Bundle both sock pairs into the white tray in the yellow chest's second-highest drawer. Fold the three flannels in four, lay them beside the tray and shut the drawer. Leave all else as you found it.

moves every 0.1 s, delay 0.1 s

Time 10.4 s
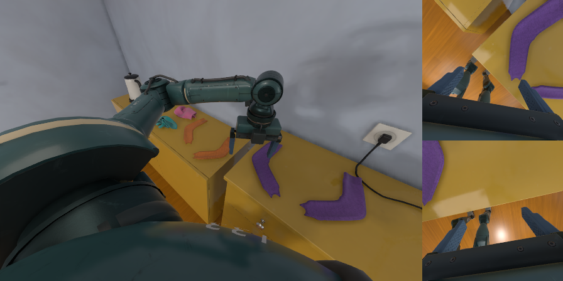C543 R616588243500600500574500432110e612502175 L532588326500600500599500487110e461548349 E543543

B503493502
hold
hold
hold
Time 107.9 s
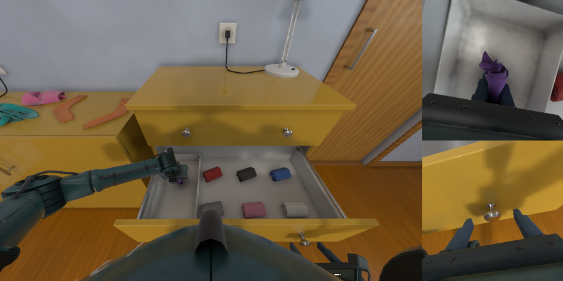C543 R576640275499564577600500502079e634556224 L463651343499594534600500502016e402579285 E500543

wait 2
L500502501
L500504501
L501506500
L500506499e501499501
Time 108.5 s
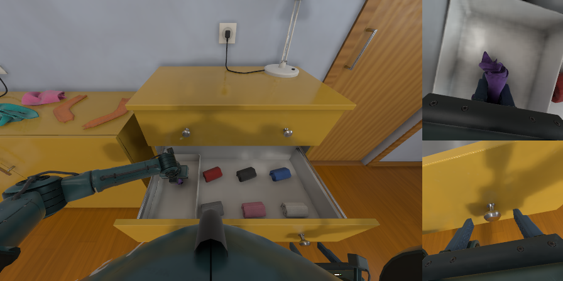C543 R576640275499564577600500502079e634556224 L463652343499594534600500502016e402580285 E500543

L500506500
L499505501
L500506500
L500506499
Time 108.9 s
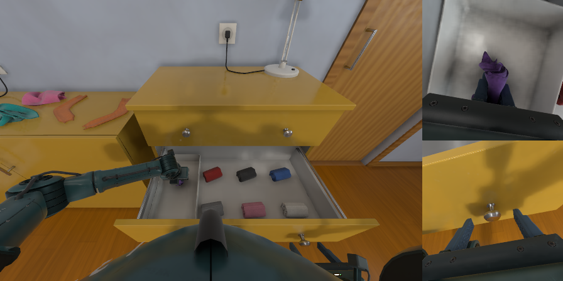C543 R576640275499564577600500502079e634557224 L463654344499594534600500502016e403580285 E500543

L500500500
hold
hold
hold
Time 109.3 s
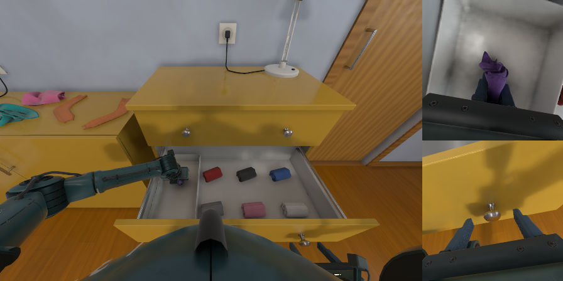C543 R576640275499564577600500502079e634557224 L463654343499594534600500502016e403580285 E500543

hold
hold
L500500500500500500509
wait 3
L500500500501500500512
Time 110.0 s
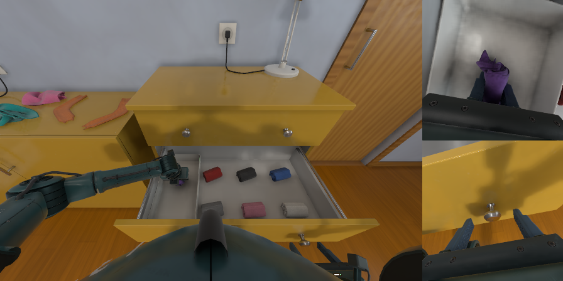C543 R576640275499564577600500502079e634557224 L463654343499594534600500502026e403580285 E500543

hold
L500500500500500500515
hold
hold
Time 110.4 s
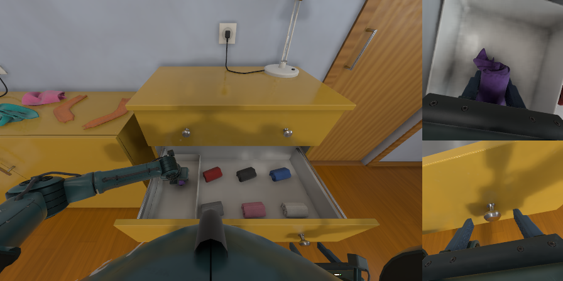C543 R576640275499564577600500502079e634557224 L463654343499594534600500502046e403580285 E500543

hold
L500500500500500500512
hold
L500500500500500500515
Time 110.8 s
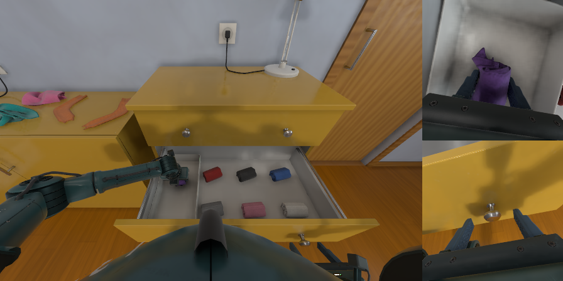C543 R576640275499564577600500502079e634557224 L463654343499594534600500502058e403580285 E500543

hold
L500500500500500500515
L500498499
L500496499
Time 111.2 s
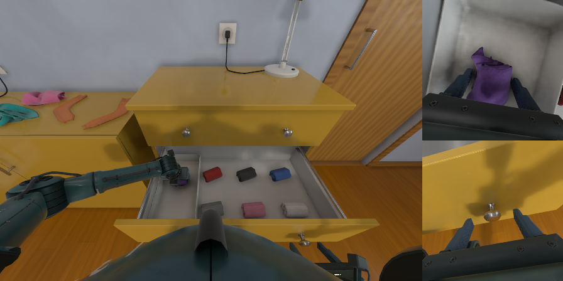C543 R576640275499564577600500502079e634557224 L463654343499594534600500502082e403580285 E500543

L500490498
L500485496
L500480494
L500477493
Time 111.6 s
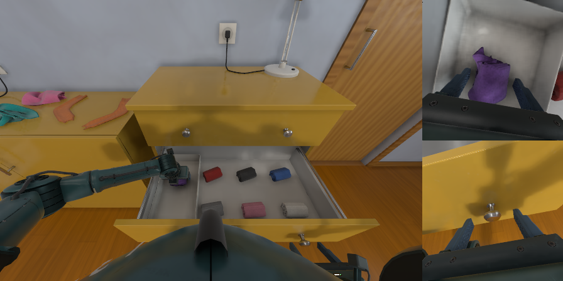C543 R576640275499564577600500502079e634557224 L463650342499594534600500502085e401579285 E500543

L500475493
L501475493
L500482495
hold
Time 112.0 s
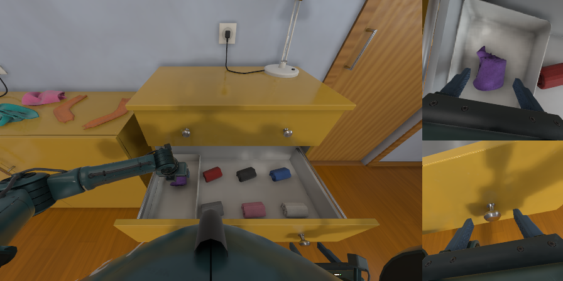C543 R576640275499564577600500502079e634557224 L463640339499594535600500502085e398575285 E500543

hold
hold
L500479495497500500500e496488504
L500458490494500500500
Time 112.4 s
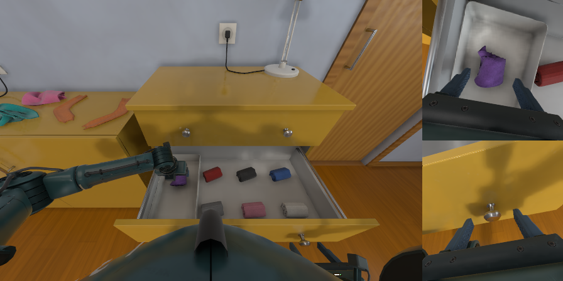C543 R576640275499564577600500502079e634557224 L463638339499594534600500502085e397573285 E500543

L499448488492500500500
L499450487491500499500
L499448487492500499500
L499451487492500500500
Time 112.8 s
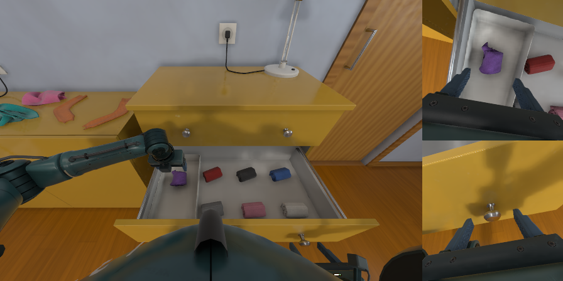C543 R576641275499564577600500502079e634557224 L463619334500597525600500502085e395567287 E500543

L499469492
L500489497
hold
hold
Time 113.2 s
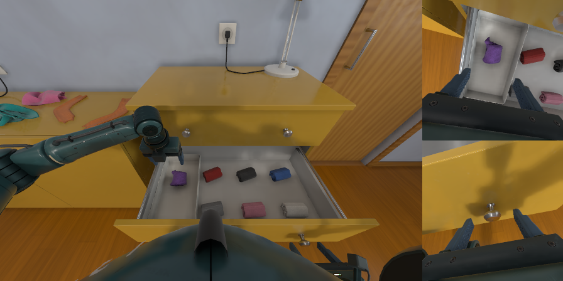C543 R576641275499564577600500502079e634557224 L462606331500598518600500502085e394561289 E500543

R500499500 L500499500e500495501
R500494500e500494500 L500495500e500491501
R500488500e500488500 L499488500e500487501
R500483500e500483501 L500482500e500483500
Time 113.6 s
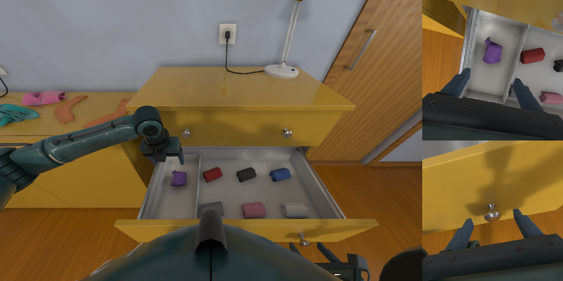C543 R576640275499564577600500502079e634557224 L462606331500598518600500502085e394561289 E500543

R500478500e500478502 L500477500e501478501
R500473500e501474503 L500474500e501476501
R500474500e501474503 L500474500e500477501
R500477500e500477501 L500477500e500478501
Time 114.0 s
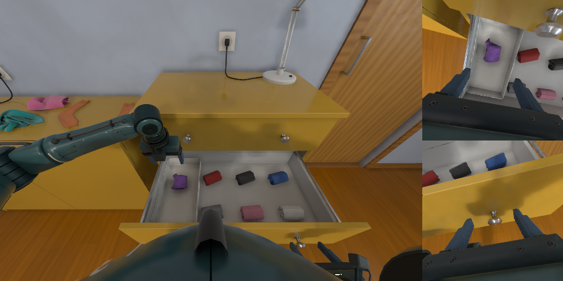C543 R576639275499564577600500502079e634556225 L462604331500598518600500502085e394560289 E500543

R500479500e500480500 L500479500e500479501
R500482500e500482499 L500482500e500482500
R500483500e499483499 L500483500e501483500
R500482500e499482499 L500482500e501481500
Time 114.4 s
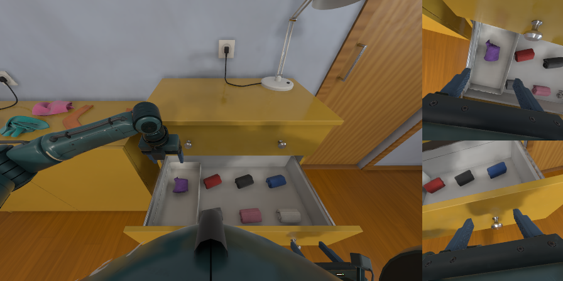C543 R576638275499564577600500502079e634555225 L462603331500598518600500502085e394559290 E500543

R500479500e500479500 L500479500e500479500
R500479500e500479500 L500479500e500479500
R500480500e500480500 L500480500e500479500
R500481500e500481499 L500481500e500480500
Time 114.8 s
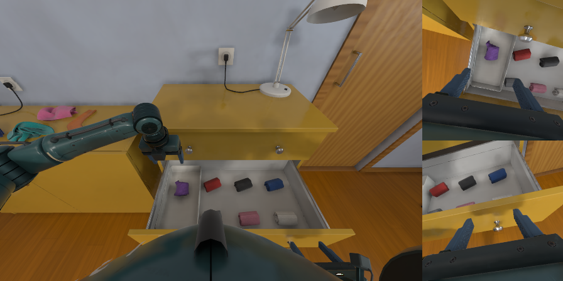C543 R576639275499564577600500502079e634555225 L462604331500598518600500502085e394560289 E500543

R500481500e500481500 L500481500e500481500
R500481500e500481500 L500481500e501481500
R500480500e500480500 L500480500e501480500
R500482500e499481498 L500482500e500480500
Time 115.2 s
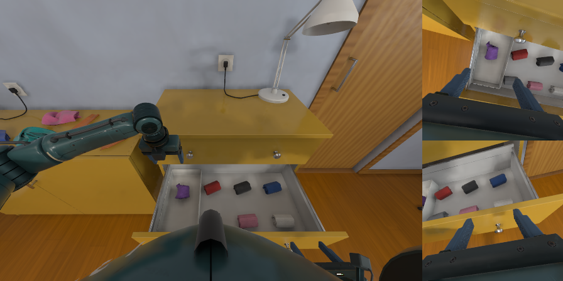C543 R576639275499564577600500502079e634554225 L462604331500598518600500502085e394559289 E500543

R500486500e498485495 L500486500e500482499
R500492500e498492496 L499493500e500489499
hold
L500500500
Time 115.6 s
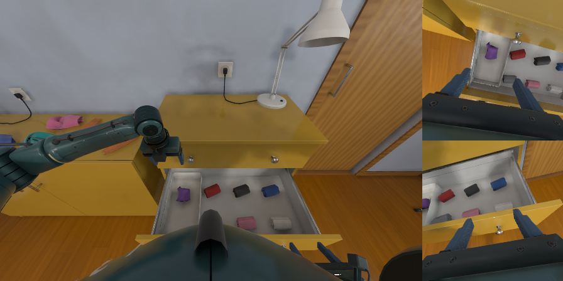C543 R576641275499564577600500502079e633557223 L462606331500598518600500502085e394561289 E500543

hold
hold
hold
R500499517498500500500 L492498497498497500500
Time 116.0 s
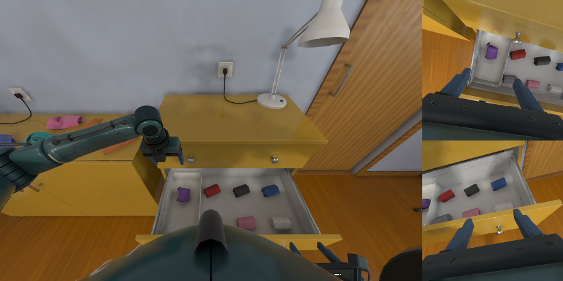C543 R576640275499564577600500502079e634556224 L462606331500598518600500502085e394560289 E500543

R500499534496500500500 L483497495497495499500
R500497543495500500500 L479497495497494499500
R500497541495500500500 L479497495497494499500
R500497541495500500500 L479496495497494500500
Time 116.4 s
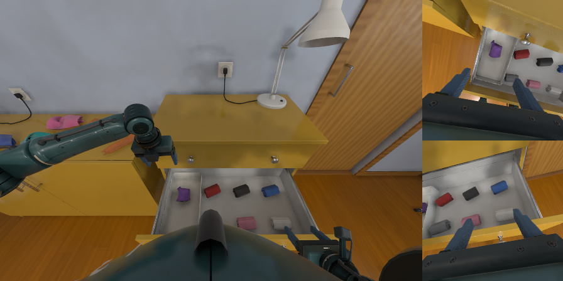C543 R576640289499568573600500502079e634558226 L456605329500599514600499509085e390560286 E500543

R500497541495500500500 L479496494496494500500
R499494540495500500500 L479496494496494499500
R499490537495501500492 L479497494497494499490
R497483532492501500500 L480497494497494499500
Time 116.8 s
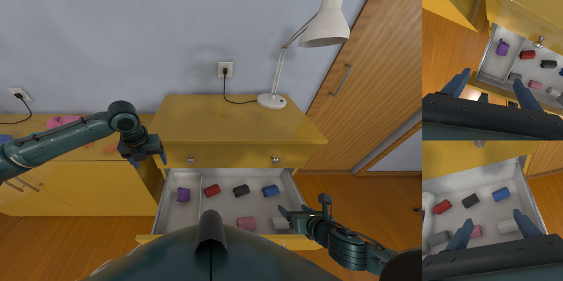C543 R576638306499573568600500502078e632564230 L447603327500600509598498517085e385558280 E500543

R496477528489501500489 L480497494497494500481
R495472524487500500500 L479497494497494500500
R493469522486500501491 L479497493497494500488
R492468521486500501500 L480497493497494500500
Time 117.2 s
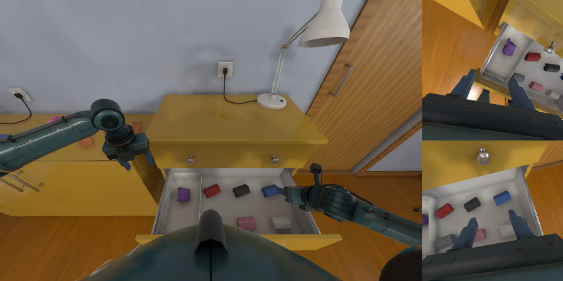C543 R574628318500583556600500501058e631568239 L438602324500600505596499526060e380556274 E500543

R493467521487500500491 L480497493497494500489
R493467521487500500500 L480497493497494500500
R493468519488500500500 L481497494497495500500
R495480512492500500500 L488498496
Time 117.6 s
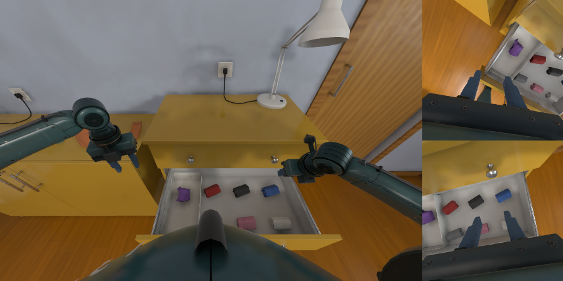C543 R570613327499592539600500502045e626574253 L429601321500600501594500535045e376554268 E500543

hold
R500500500 L500500500500500500500
R501500500
L500500500
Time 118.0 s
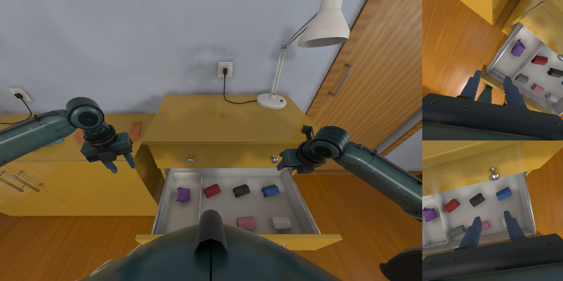C543 R570610329500594534600500502045e623576260 L427600320500600500593500536045e375553266 E500543

B500501500
B500503500
B500506500
B500509500
B500512500
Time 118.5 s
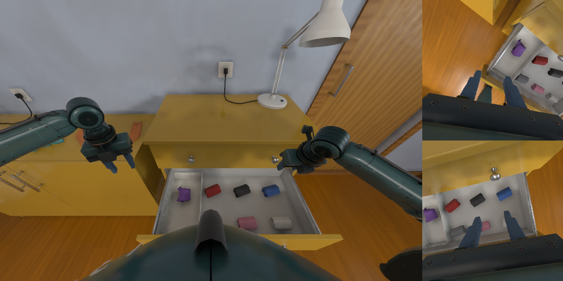C543 R570610329500594534600500502045e623576259 L427600320500600500593500536045e375553266 E500543

B500514500
B500516500
B500518500
B500521501
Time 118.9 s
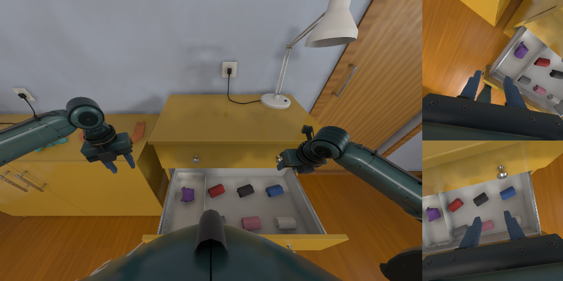C543 R570610329500594534600500502045e623576259 L427600320500600500593500536045e375553266 E500543

B500523501
B500525500
B500527500
B499529500
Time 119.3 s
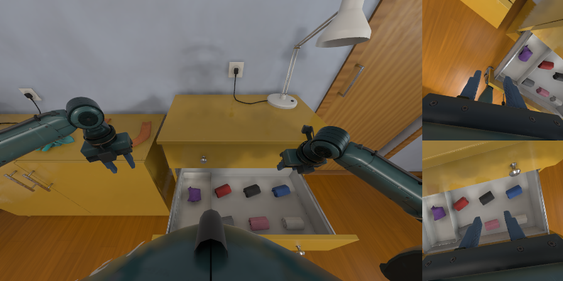C543 R570610329500594534600500502045e623576259 L427600320500600500593500536045e375553266 E500543

B499531501
B500533500
B500534500
B500535500
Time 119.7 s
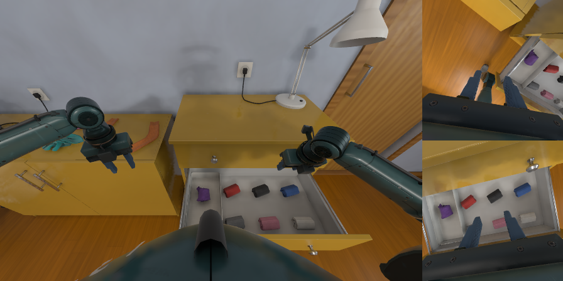C543 R570610329500594534600500502045e623576260 L427600320500600500593500536045e375553266 E500543

B500537501
B500538501
B500539501
B500539500
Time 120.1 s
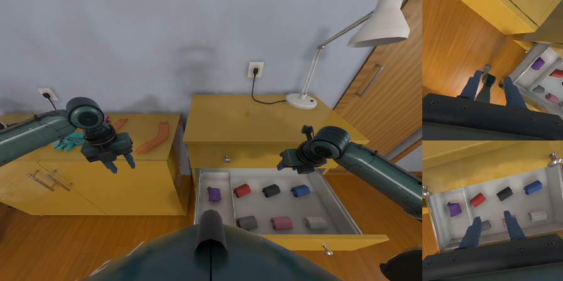C543 R570610329500594534600500502045e623576259 L427600320500600500593500536045e375553266 E500543

B500540500
B499540500
B499540501
B500541501
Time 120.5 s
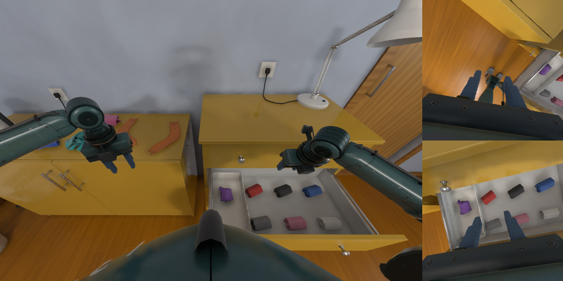C543 R570610329500594534600500502045e623576259 L427600320500600500593500536045e375553266 E500543

B500541501
B500541500
B500541500
B500540500
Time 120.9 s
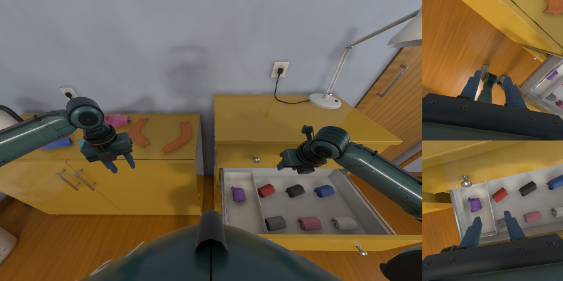C543 R570610329500594534600500502045e623576259 L427600320500600500593500536045e375553266 E500543

B500539501
B499539501
B499538500
B500536500
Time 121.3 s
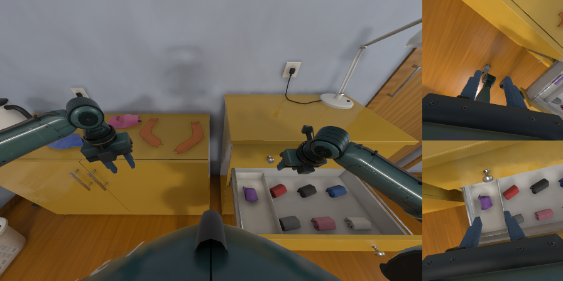C543 R570610329500594534600500502045e623576259 L427600320500600500593500536045e375553266 E500543

B500535500
B500534501
B500532501
B500530500
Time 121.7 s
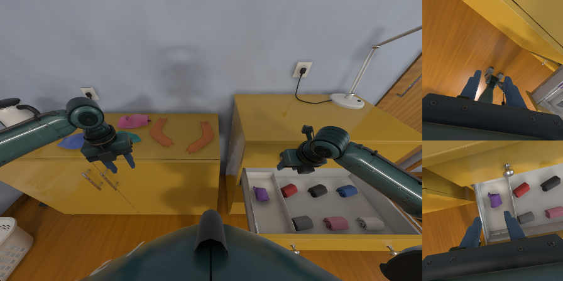C543 R570610329500594534600500502045e623576259 L427600320500600500593500536045e375553266 E500543

B500528500
B500527500
B500524501
B500522500
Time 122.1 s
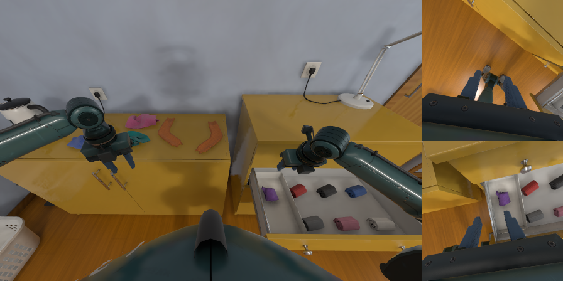C543 R570610329500594534600500502045e623576259 L427600320500600500593500536045e375553266 E500543

B500520500
B500519500
B499516501
B499513500
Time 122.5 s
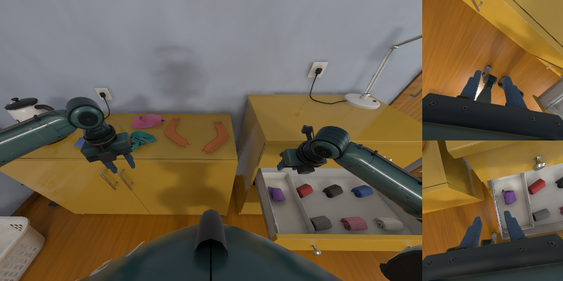C543 R570610329500594534600500502045e623576259 L427600320500600500593500536045e375553266 E500543

B500510500
B500508500
B500506500
hold
